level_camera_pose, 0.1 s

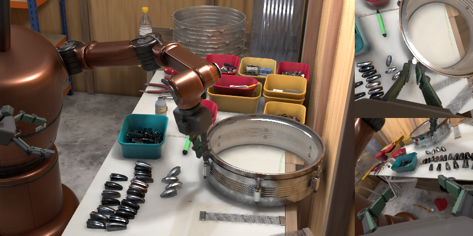R -391 793 1349, 77 48 42, 35 23 -91, 138. L 79 819 1310, 22 94 26, 75 0 -66, 14. Camera 941, 0 47 88, 100 0 0
R402698587577548542535523409138 L520705577522594526575500434014

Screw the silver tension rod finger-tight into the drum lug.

L520705577516594530589500454000
